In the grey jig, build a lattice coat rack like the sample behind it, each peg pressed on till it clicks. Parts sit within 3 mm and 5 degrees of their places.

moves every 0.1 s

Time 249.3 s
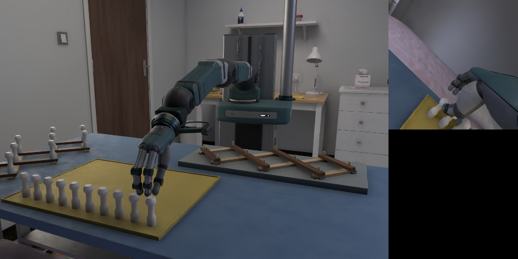C513 R472564409487593465466463414033t515523624i524571625m506571625e518513535

R501521502
R501520503
R500517502
R500513501
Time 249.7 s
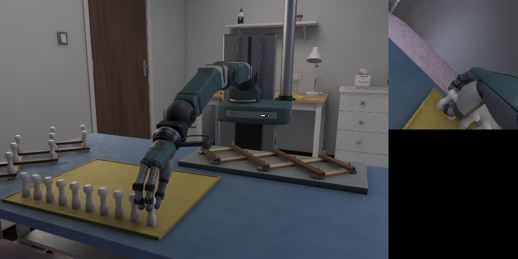C513 R473572410487593465466463414033t515523624i524571625m506571625e518515535

R500509501
hold
hold
hold
Rt500504500i500495500m500496500
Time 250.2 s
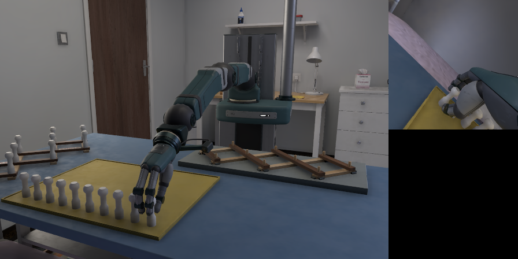C513 R473574410487593465466463414033t515523624i524571625m506571625e518516535

hold
Ri500495500m500496500
Rt500503500i500495500m500496500
Ri500495500m500496500
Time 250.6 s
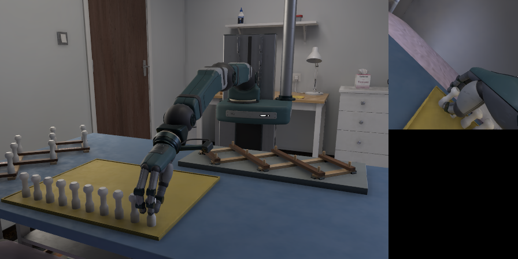C513 R473574410487593465466463414022t515527624i524564625m506565625e518516535

Rt500503500i500495500m500496500
Rt500503500i500495500m500496500
Rt500503500i500495500m500496500
Rt500503500i500495500m500496500
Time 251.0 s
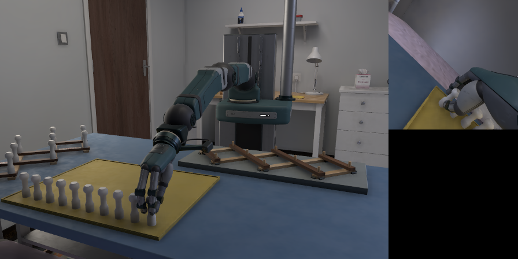C513 R473574410487593465466463414014t515531624i524558626m506560625e518516535

Rt500503500i500495500m500495500
Rt500503500i500494500m500495500
Rt500499500i500495500m500495500
Ri500497499m500495500
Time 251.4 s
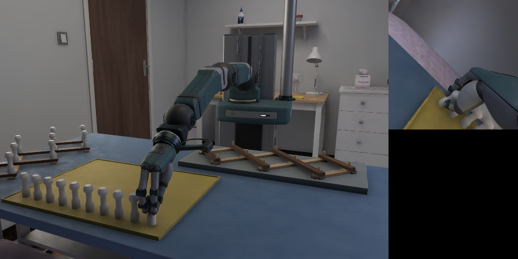C513 R473574410487593465466463414008t515531624i524552626m506555625e518516535

Rt500502500m501500500
Rt501508498i499498499m500500499
Rt501512497i499497499m500498498
R500497500i499496499
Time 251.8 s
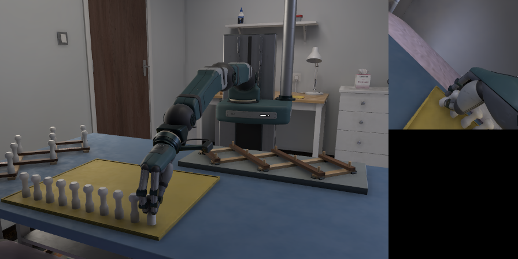C513 R473574410487593465466463414005t515533624i524552625m506555625e518516535

R500491500t501509498i499495499m500496498
R500485500
R500479500i498495498m499495498
R501474500t501509497
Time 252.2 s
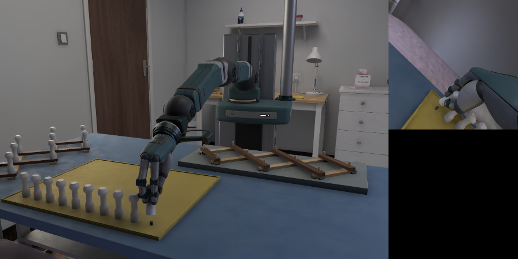C513 R473567410487593465466463414004t515534624i524550625m506554625e518512535

R503466500t501511497i498495498m499494498
R512462501501498500500
R526462502502497500500t501511497
R540470503502495499500
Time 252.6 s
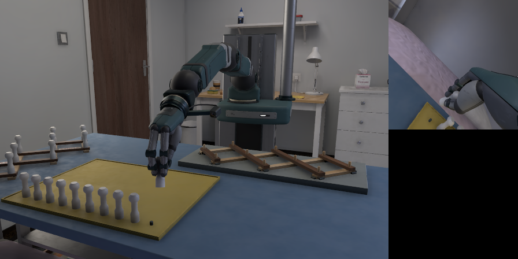C513 R480552411488593466469464412004t515534624i524551626m506554625e520500537

R550481505502494499500t501512496i499494498
R555491508502493499500
R557496509502493499500t501513496m500494497
R557499511503493499500
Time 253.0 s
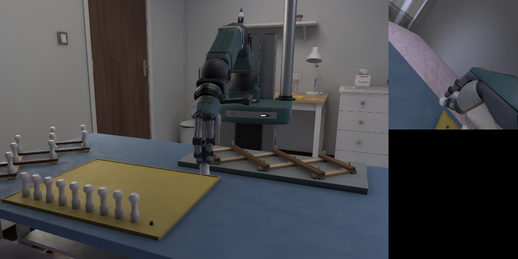C513 R503548414492594467477466409003t515534624i524549625m506554625e529484540

R557500513503492500500
R556500514503492500500
R556500516503493499500
R556500517503493499500
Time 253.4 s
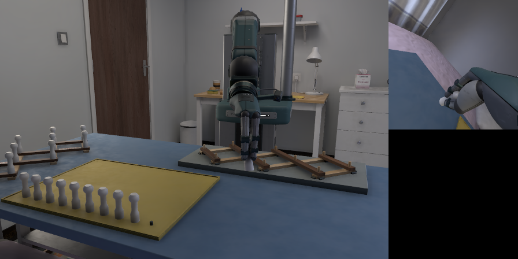C513 R526549421496595470487470405003t515534624i524549625m506554625e538474544

R556500520503492499500
R555499522503492500500
R554499523503492500500
R553500525503492500500
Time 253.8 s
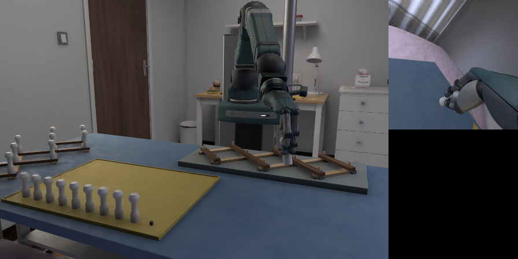C513 R549548430499596474499474404003t515534624i524549625m506554625e546466550

R552500527503492499500
R551500529503492499500
R550500531503492500500
R549500532503491500500
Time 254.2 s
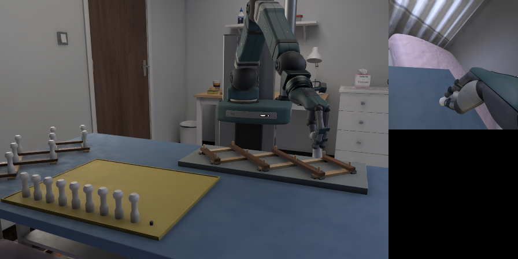C513 R569549443502597477510477403003t515534624i524549625m506554625e553459557

R548499534503491500500
R546499536504492500500
R545500538504492500500
R543500539503491500500
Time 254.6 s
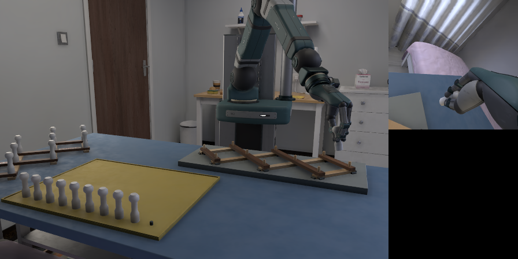C513 R588549458504598482522481404003t515534624i524549625m506554625e559453565

R542501541503491501500
R537505540503491501500
R531512536503493501500
R523518527503495500500
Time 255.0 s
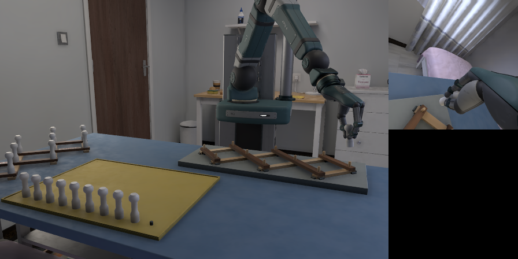C513 R602552474505599486533485407003t515534624i524549625m506554625e563449572

R515523517502497500500m500493496
R508521508
R503516503
R501508501
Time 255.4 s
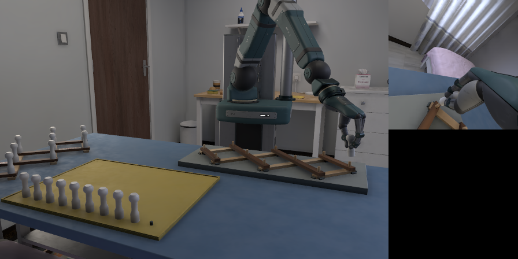C513 R605559477505599487535486407003t515534624i524549625m506554625e565451570

R501504500
hold
R500500500
hold
R499502500
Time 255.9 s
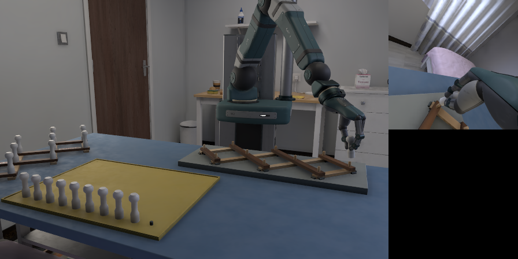C513 R605560477505599487535486407003t515534624i524549625m506554625e566451569

R498508499
R497510499
R498507499
R500503499
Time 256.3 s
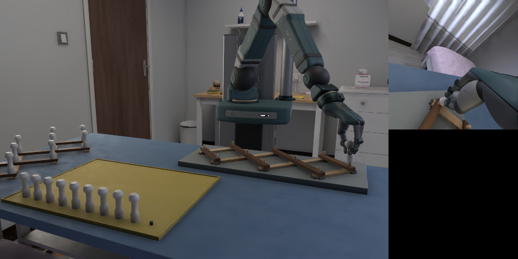C513 R604563477505599487535486407003t515534624i524549625m506554625e566453567

R501502500
hold
R500502501
R500502501
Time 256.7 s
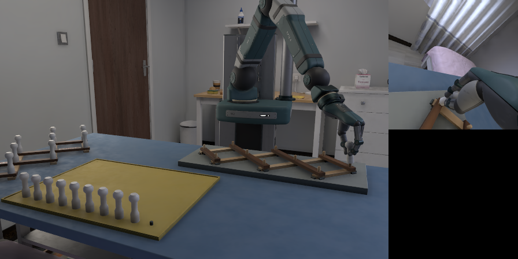C513 R604564477505599487535486407003t515534624i524549625m506554625e566453567

R499502501
hold
R501502500
R503503499
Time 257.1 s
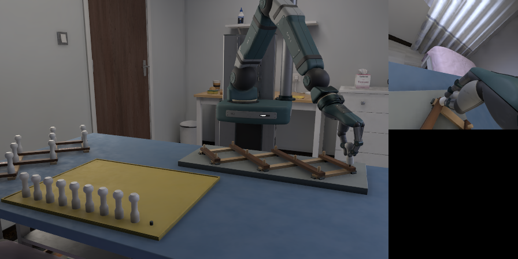C513 R605565477505599487535486407003t515534624i524549625m506554625e567453567

R503503499
R502503500
R502502500500500500500t501513496i498497499
hold
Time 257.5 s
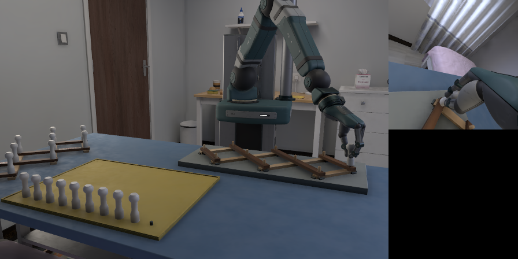C513 R605566477505599487535486407003t515534624i524550626m506554625e567454566

R501501500
hold
R501502500
R500505500
R500507500
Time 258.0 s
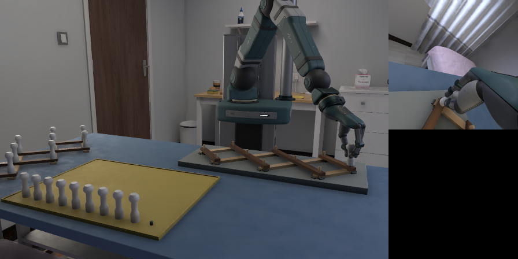C513 R605566477505599487535486407003t515534624i524550626m506554625e567454566

R500510500
R500512500
R500512501
R500514501
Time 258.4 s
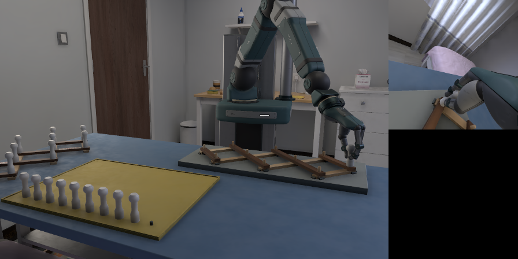C513 R605567477505599486535486408003t516534624i524551626m506554624e567455565

R501515500i498492497m500494498
R500515501
hold
hold
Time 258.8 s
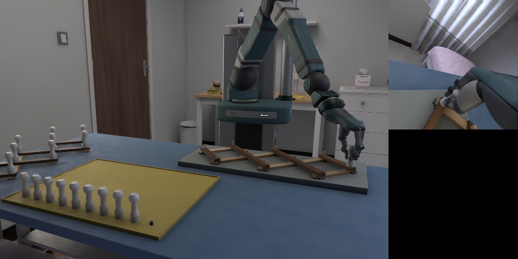C513 R605567477505599486535485408004t516534624i525551626m506554624e568455564

R500506501501500500500t500510498i498494498m500495499
R500499500500500500500t500503499i499498499m500498499
R501498500t500499500i500501500m500501500
Rt500497499i500504500m500503499
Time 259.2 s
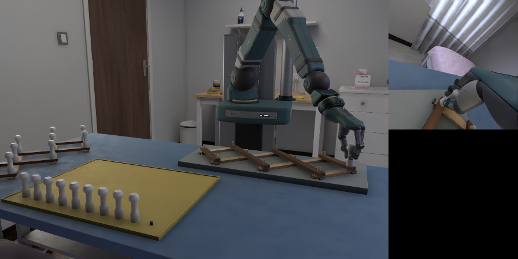C513 R605567477505599486536485408006t517533624i525553626m507555625e567454565

Rt500495500i501507501m500505500
Rt499485500i499519499m500516500
Ri499516500m500514501
Rt499495500i499511498
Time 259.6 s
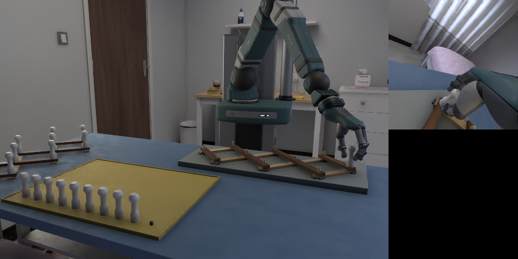C513 R605567477505599486535485408035t516520624i524570626m507570625e567454565

Ri499503499
R500498500t499503500
R500488500
R499477499
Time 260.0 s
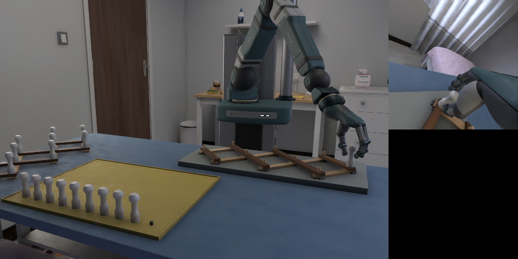C513 R605564477505599486536485408034t515522624i524571625m507571625e567453566

R495469492499501500500
R490469482499503499500
R483479467498505499500
R476490457497507499500
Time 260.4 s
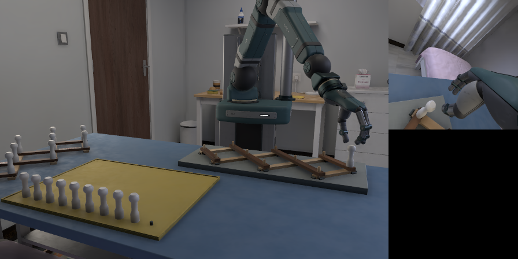C513 R600553467505599484530483406034t515523624i524571625m507571625e564451569

R471498452496507499500
R468500453496507499500
R466500454496508499500
R464500455495508499500
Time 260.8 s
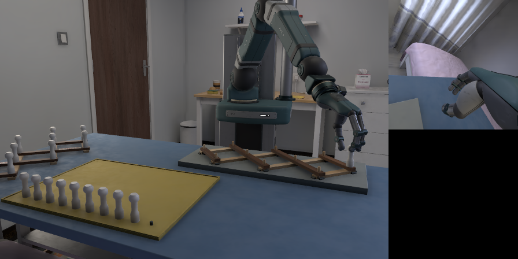C513 R587553447505597478520478404034t515523624i524571625m507571625e561458559

R462501457495507499500
R460501458496507500500
R458500459496507500500
R457500461495507500500
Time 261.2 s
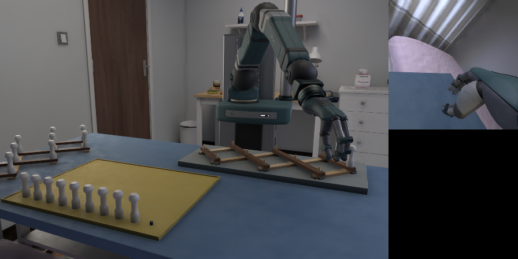C513 R571553429503596473510473404034t515523624i524571625m507571625e556467549

R457500463495507500500
R457500465496507500500
R461500470497506500500
R466500476497505500500
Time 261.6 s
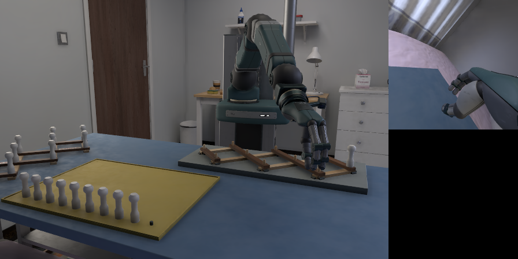C513 R554553415500595468501468405034t515523624i524571625m507571625e550477542

R475500483497504500500
R481501488
R490500494
R496500498499501500500
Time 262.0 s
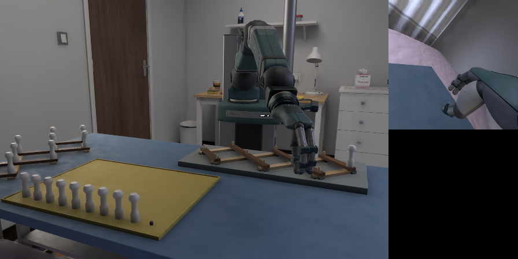C513 R548553411499594466498466406034t515523624i524571625m507571625e547482539

hold
hold
B500500499
B501500490
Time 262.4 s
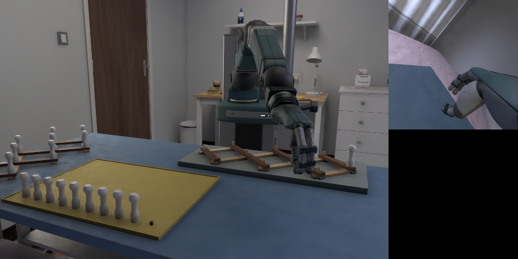C513 R548553411499594466498466406034t515523624i524571625m507571625e547482539

B501500473
R498500500 B502500455
B502500442
R499500500 B503500437
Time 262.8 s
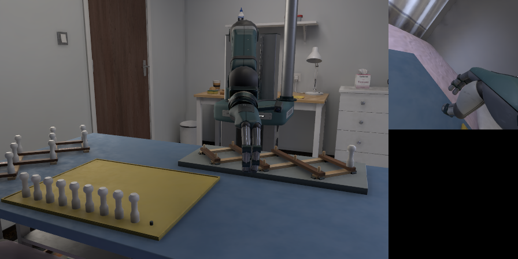C513 R517553413495594466485466407034t515523624i524571625m507571625e536482539

R499500500 B502500438
B502500448
R501499500 B501500463
B501500482
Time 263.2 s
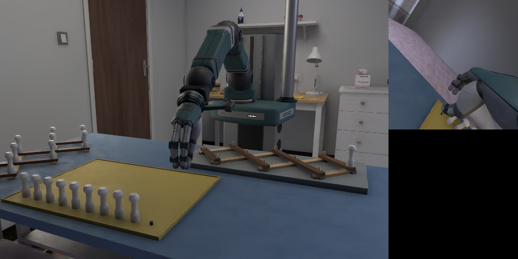C513 R488553419490594467472466410034t515523624i524571625m507571625e522482542

R502500500
R502500500
hold
hold
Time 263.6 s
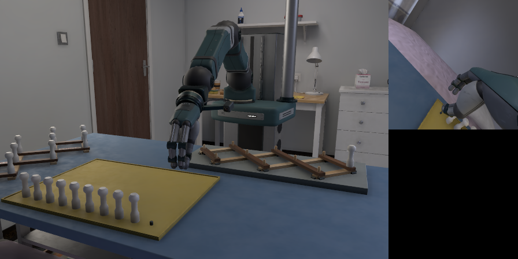C513 R488553419490594467472466410034t515523624i524571625m507571625e522482542

hold
R491500497500501500500
R480500494500502500500
R470501492501504500500
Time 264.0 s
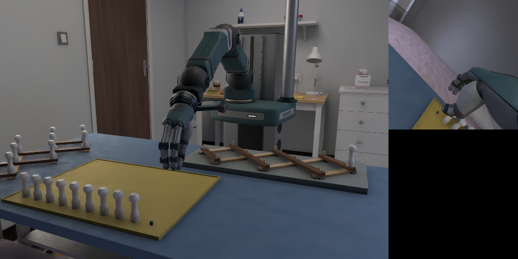C513 R483553417489594468470466411034t515523624i524571625m507571625e520485541

R465502491501504500500
R461504491501505500500
R462507491501504500500
R469510494500504500500
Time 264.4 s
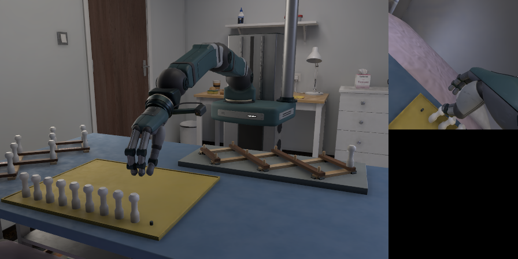C513 R468555414488595470465468412034t515523624i524571625m507571625e514500538

R478513496
R488511498
R495510500
R499504500500500500500
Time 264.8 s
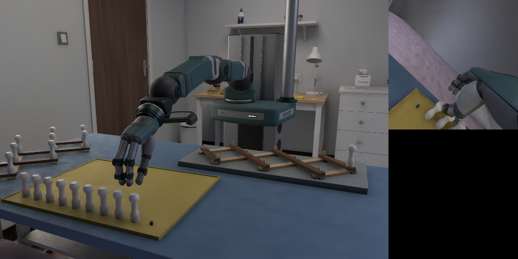C513 R463560413487595470463468413034t515523624i524571625m507571625e511510537

hold
hold
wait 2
R500500500
R500504500
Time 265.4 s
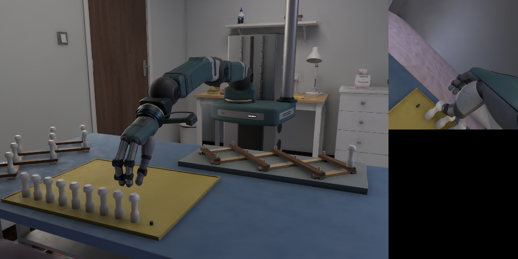C513 R463560413487595470463468413034t515523624i524571625m507571625e511512536

R500512500
R500519501
R500522502
R501522502
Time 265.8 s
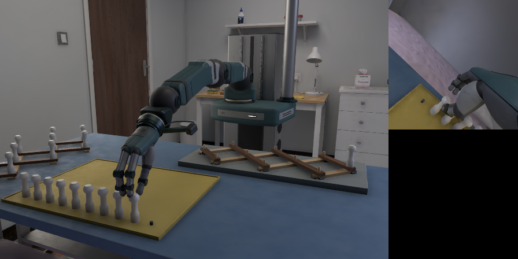C513 R463566414487595470463468413034t515523624i524571625m507571625e511513536

R501520502
R501515501
R500510501
R500506501
